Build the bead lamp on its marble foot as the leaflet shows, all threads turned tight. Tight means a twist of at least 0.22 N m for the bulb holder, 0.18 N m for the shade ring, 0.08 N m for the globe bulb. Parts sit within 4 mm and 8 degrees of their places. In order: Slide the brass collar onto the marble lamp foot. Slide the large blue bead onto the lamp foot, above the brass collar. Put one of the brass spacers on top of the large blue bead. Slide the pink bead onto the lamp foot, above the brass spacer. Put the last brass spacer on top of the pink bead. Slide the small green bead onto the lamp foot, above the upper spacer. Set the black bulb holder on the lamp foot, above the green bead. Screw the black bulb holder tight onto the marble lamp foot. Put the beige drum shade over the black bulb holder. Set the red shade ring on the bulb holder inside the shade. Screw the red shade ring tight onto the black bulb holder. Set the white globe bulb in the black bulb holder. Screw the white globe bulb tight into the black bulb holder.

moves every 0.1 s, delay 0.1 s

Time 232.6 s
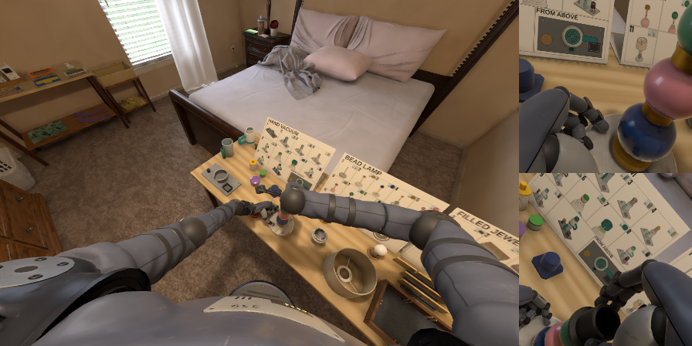C553 R529654329499600501543500590031t515523624i524569625m505569625r489543556l478542551e598598280 L521707333565563457444500417034t517487624i516421625m506457573r490459565l479460558e453622285

R499501500499537499500t502511498
R500500500499522499500t501504499i500498499m500498499
Rt501499500i500501500m500501500
Rt501498500i500502500m500502500
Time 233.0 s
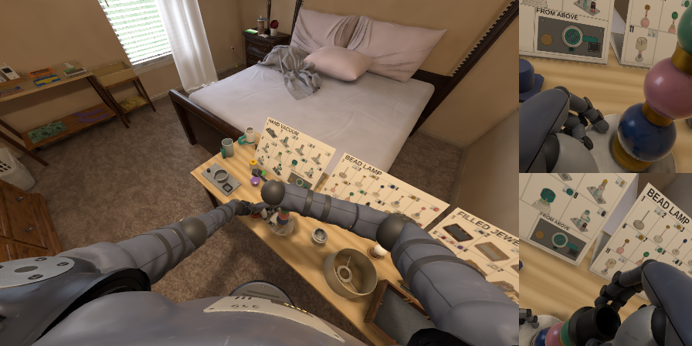C553 R529654328500600501578500562032t514522624i524569625m505569625r489543556l478542551e584606281 L522707333565563457444501417034t517487624i516421625m506457573r490459565l479460558e453622285

Rt501497500i500503500m500503500
Rt500496500i500504500m500504500
Rt500495500i500506500m500506500r500498503l500499503
Rt500497500r501497504
Rm501503500r500498507l501498506
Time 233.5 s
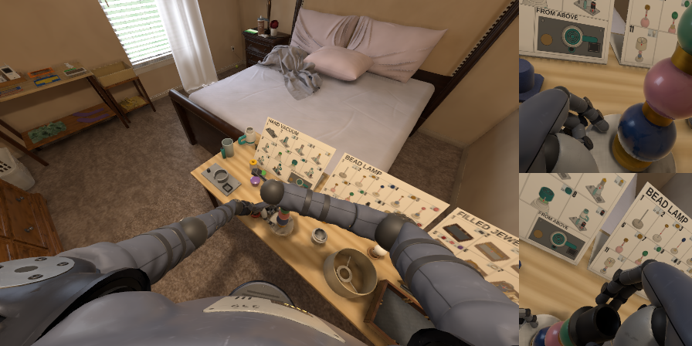C553 R529654328500600500578500562042t514518624i524575625m505575625r489542557l478541552e583606281 L522707333565563457444501417034t517487624i516421625m506457573r490459565l479460558e453622285

Rl501499503
Rr500500504l500500503
Rl500500502
Rr500500502
